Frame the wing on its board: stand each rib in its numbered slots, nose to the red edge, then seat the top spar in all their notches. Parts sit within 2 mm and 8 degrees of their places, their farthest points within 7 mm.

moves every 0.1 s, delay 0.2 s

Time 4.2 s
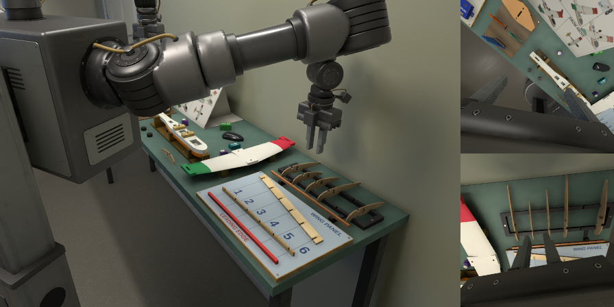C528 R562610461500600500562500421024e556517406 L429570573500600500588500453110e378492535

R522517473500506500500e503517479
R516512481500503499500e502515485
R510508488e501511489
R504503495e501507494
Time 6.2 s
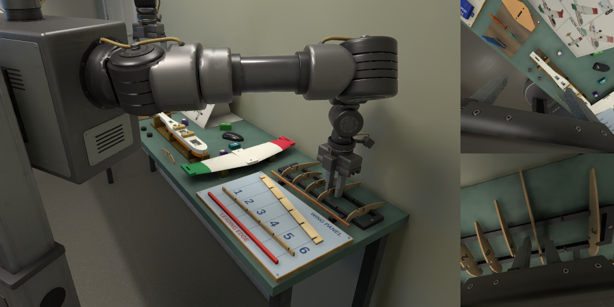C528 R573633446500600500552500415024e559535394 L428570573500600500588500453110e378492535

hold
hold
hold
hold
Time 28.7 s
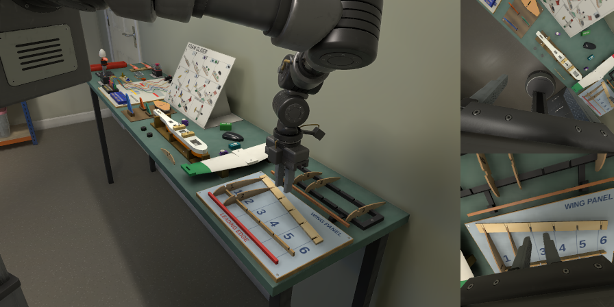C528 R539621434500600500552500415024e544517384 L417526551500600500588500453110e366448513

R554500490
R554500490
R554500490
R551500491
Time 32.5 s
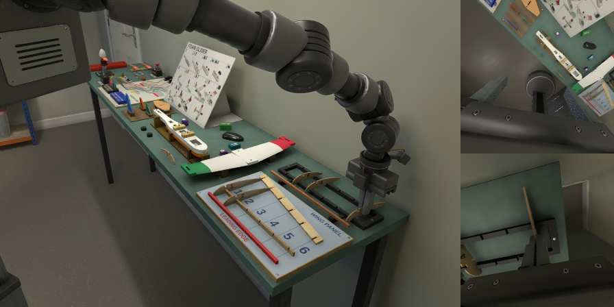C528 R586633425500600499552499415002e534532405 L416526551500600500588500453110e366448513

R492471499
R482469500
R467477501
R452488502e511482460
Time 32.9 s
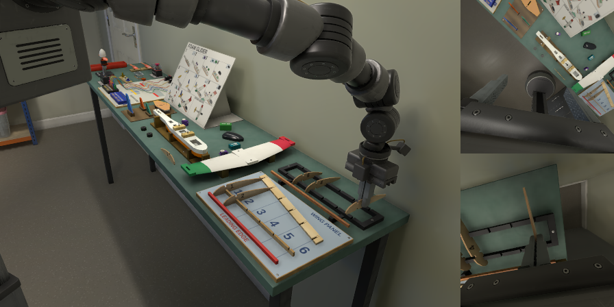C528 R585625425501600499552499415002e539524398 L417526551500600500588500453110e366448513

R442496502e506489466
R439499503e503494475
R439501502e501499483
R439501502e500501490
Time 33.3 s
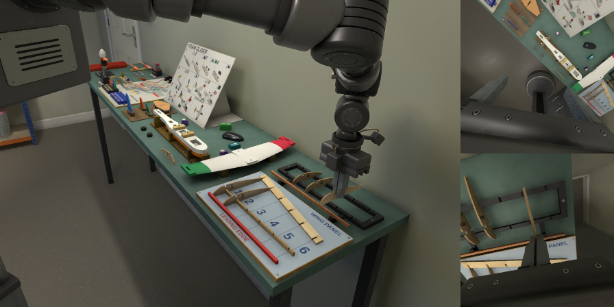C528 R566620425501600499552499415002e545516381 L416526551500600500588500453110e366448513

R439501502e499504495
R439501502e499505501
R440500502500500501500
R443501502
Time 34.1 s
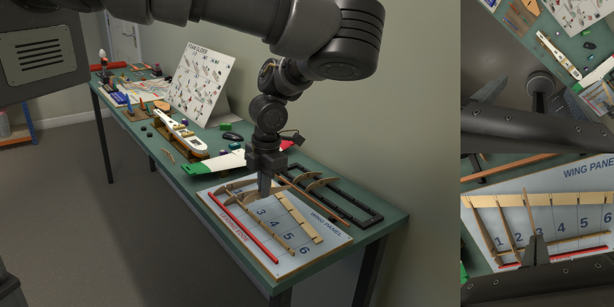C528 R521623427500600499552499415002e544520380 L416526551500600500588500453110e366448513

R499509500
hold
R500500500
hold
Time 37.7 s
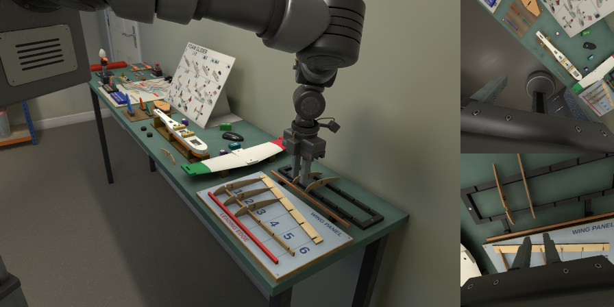C528 R551621447499600499553500415024e542520395 L417526551500600500588500453110e366448513

R535505521
R522508513
R510510506
hold
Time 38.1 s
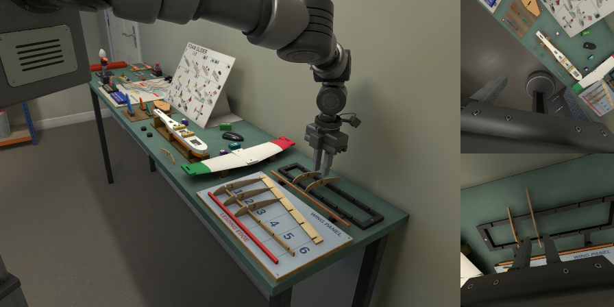C528 R566622456499600500553500415024e535521413 L417526551500600500588500453110e366448513

R500503500
hold
hold
hold
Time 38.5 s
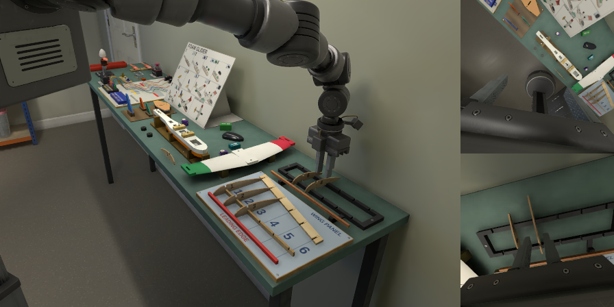C528 R568625457500600499553500415024e531524418 L416526551500600500588500453110e366448513

R500505500
R500510500
R500516499
R499517500501500500500
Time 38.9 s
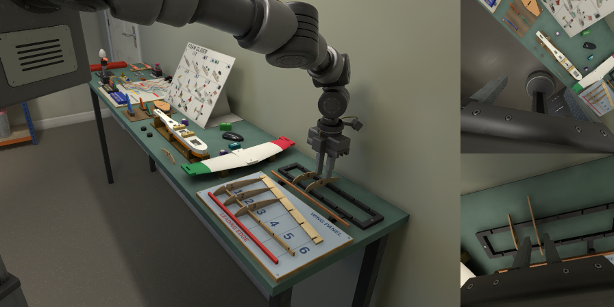C528 R568627457500600499553500415024e530526420 L416526551500600500588500453110e366448513

R499515500
R500510500
R500505501
hold
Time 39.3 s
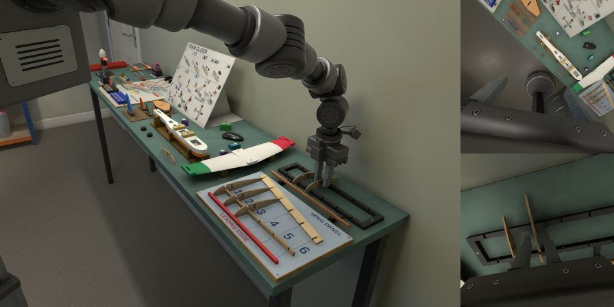C528 R568632457499600500553500415024e526531423 L416526551500600500588500453110e366448513

R500500500
R500500500500500500476
hold
hold
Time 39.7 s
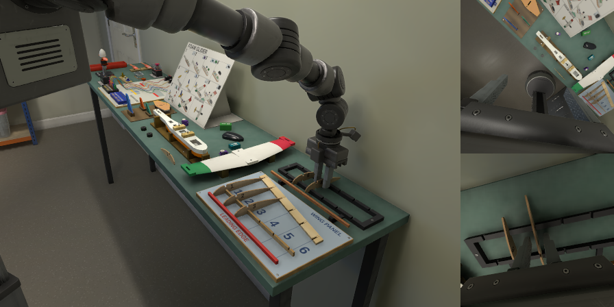C528 R568633457500600500553500415024e524533424 L416526551500600500588500453110e366448513

hold
hold
hold
R500492499
R499484499
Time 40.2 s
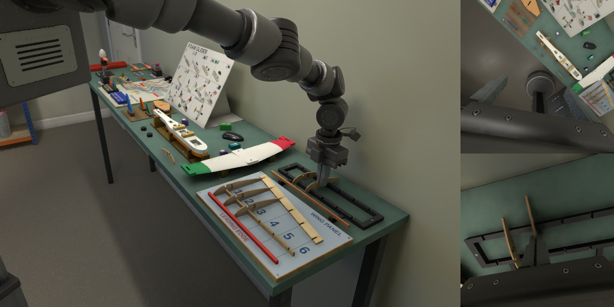C528 R568633457500600500553500415002e523533425 L416526551500600500588500453110e366448513

R497474496500500500500
R491471491
R482476481
R471486471e526484446
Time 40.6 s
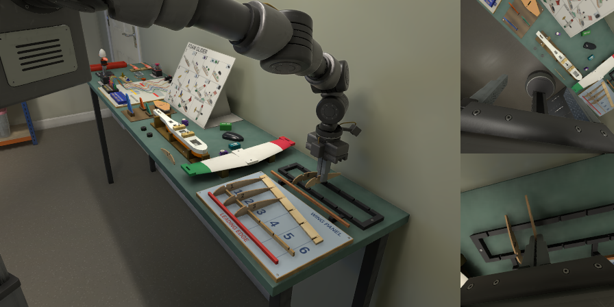C528 R567626456500600500553500415002e534524414 L416526551500600500588500453110e366448513

R463494465
R459498463
R459501462
R459501462
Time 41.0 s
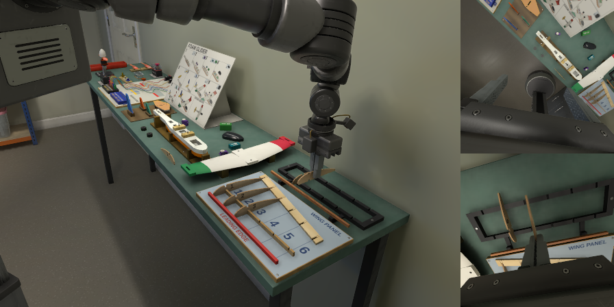C528 R555621445501600500553500415002e542520392 L417526551500600500588500453110e366448513

R459501461
R460501461500501501500e503497467
R461501463e502496471
R463502465e501496476
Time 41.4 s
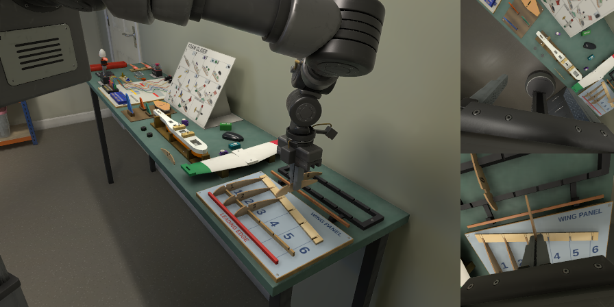C528 R540621430500600500553500415002e544519377 L416526551500600500588500453110e366448513

R471508472e499502482
R480515480
R489517490
R496514496
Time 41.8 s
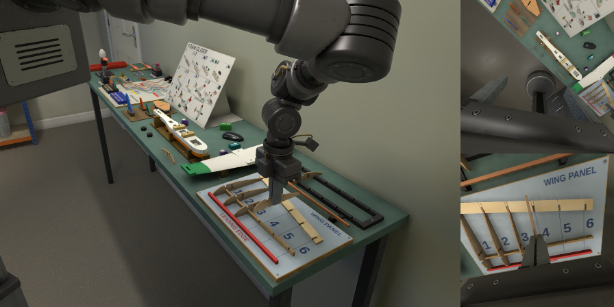C528 R526623417500600500552500415002e544520369 L416526551500600500588500453110e366448513

R499509499
R500503500
hold
hold
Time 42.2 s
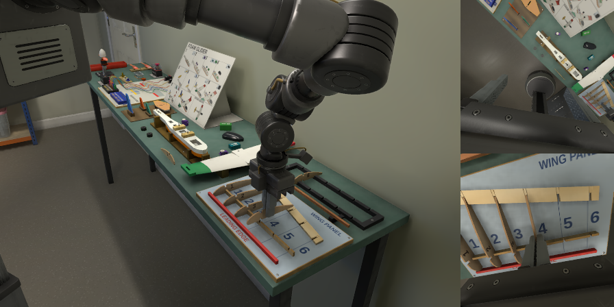C528 R525628415500600500552500415002e543522369 L417526551500600500588500453110e366448513

hold
hold
R500501501
R500502501
R499504500
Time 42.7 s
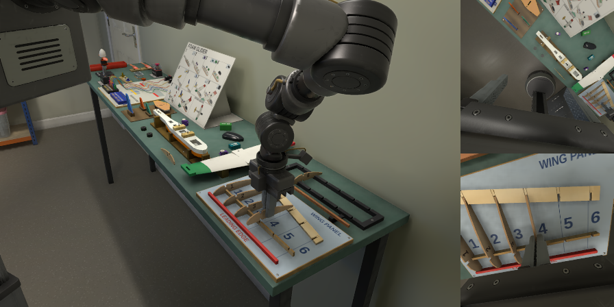C528 R525628415500600500552500415002e543522369 L416526551500600500588500453110e366448513

R499505500
R500506500
R500506500
R500506499
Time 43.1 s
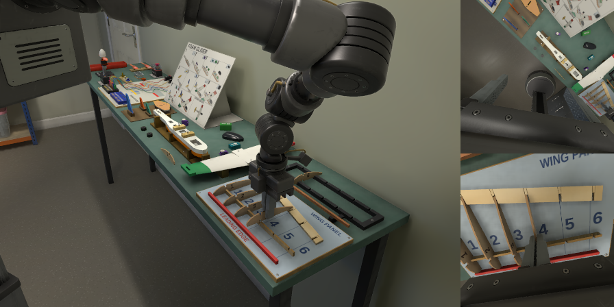C528 R525629416500600500552500415002e543523370 L416526551500600500588500453110e366448513

R500505500
R500503500
hold
hold
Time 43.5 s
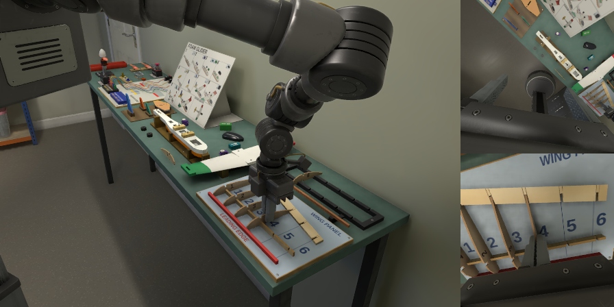C528 R525632416500600500552500415002e543524370 L416526551500600500588500453110e366448513

hold
R500501500500500500522
R500500500
hold
hold
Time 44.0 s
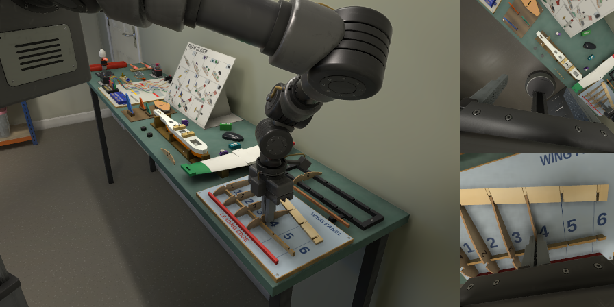C528 R525632416500600500552500415004e543524370 L416526551500600500588500453110e366448513

hold
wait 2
R500491500
R499482501
R494474507
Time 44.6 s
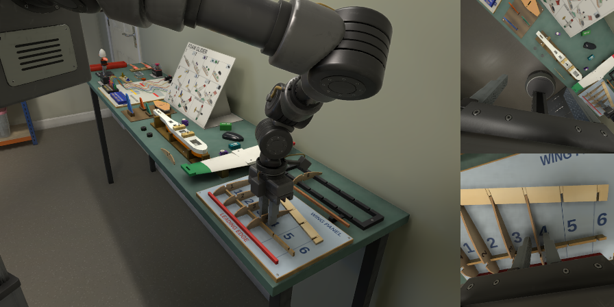C528 R525632416500600500552500415024e543524370 L416526551500600500588500453110e366448513

R487471515500498500500
R476477528500493500500
R468487537499488500500e498504545
R464493543499483500500e494509554
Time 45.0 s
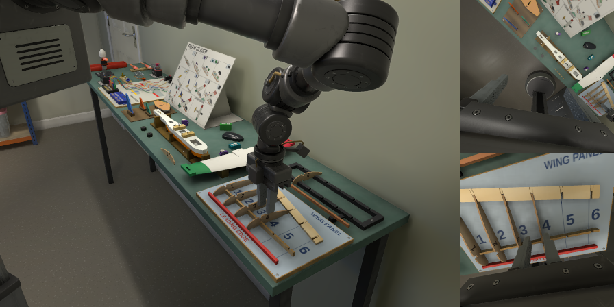C528 R522623418500600500553500415024e544521371 L417526551500600500588500453110e366448513

R463493545500478500500e489509557
R462493544500475500500e486508556
R462493543500475500500
R463494542500476500500e481500557
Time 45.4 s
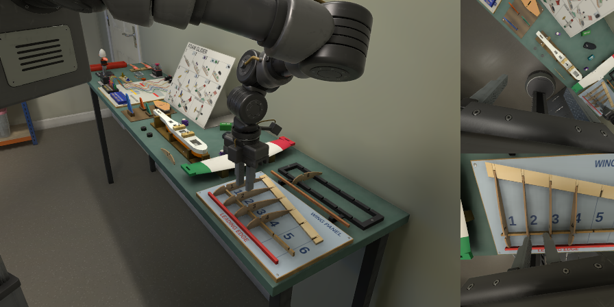C528 R509618434500600500570500429024e542523390 L416526551500600500588500453110e366448513

R463494543500476500500e478493559
R463494543500475500500e475490558
R463493544500475500500e471486557
R463493543500475500500e468487553
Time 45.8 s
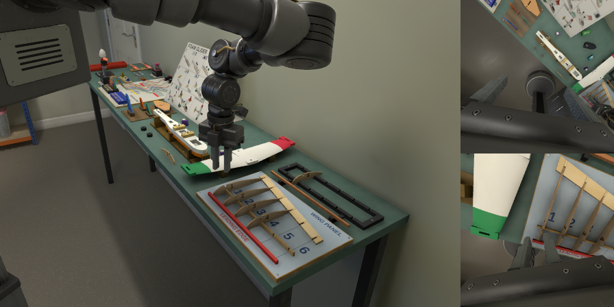C528 R492615454500600500592500461024e531522419 L416526551500600500588500453110e366448513

R463493543500475500500e465491548
R463493543500475500500e463494543
R463493543500476500500e461494540
R463493543501476500500e459492538
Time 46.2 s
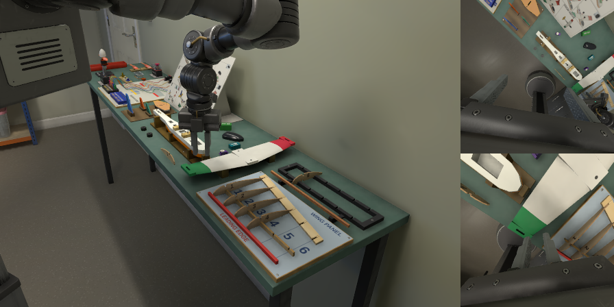C528 R479613469500600499600500491024e522519435 L416526551500600500588500453110e366448513

R463494543501476500500e458490535
R463495543500476500500
R464498542500478500500
R467509538501483500500
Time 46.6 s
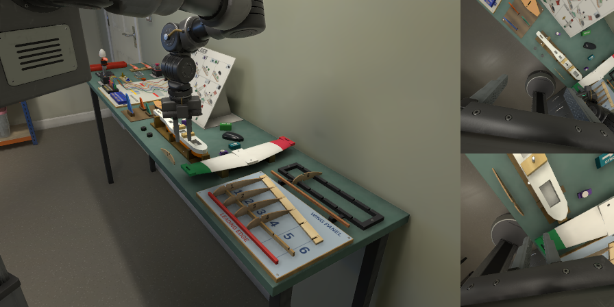C528 R464611487500600500597500525024e505516450 L416526551500600500588500453110e366448513

R474523531501489500500
R483533519500494500500
R492535510
R498529502
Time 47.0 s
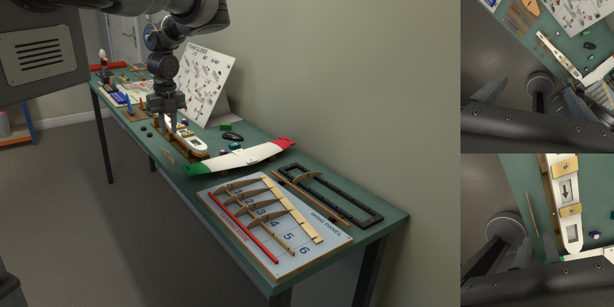C528 R451614502500600499588500548024e485517460 L416526551500600500588500453110e366448513

R501520499
R501509499
hold
R500500500
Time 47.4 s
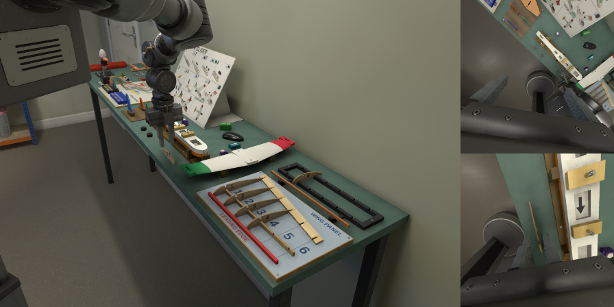C528 R449626505500600499587500549024e477525461 L416526551500600500588500453110e366448513

hold
hold
R500505500
R499510499
R499515499
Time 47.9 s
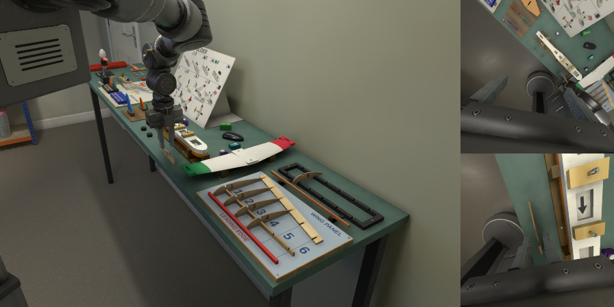C528 R449626505500600500587500549024e477525461 L416526551500600500588500453110e366448513

R500517500
R500515500
R499511500
hold
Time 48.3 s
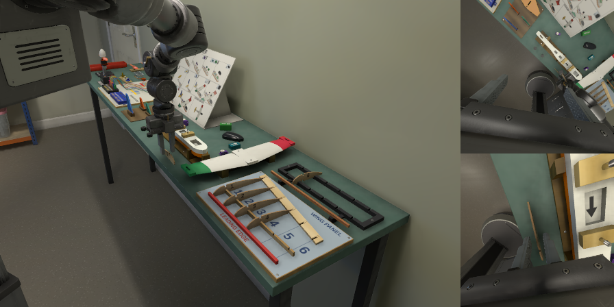C528 R449632505500600499587500549024e474529460 L416526551500600500588500453110e366448513

hold
R501500499
R501500499500500500476
hold
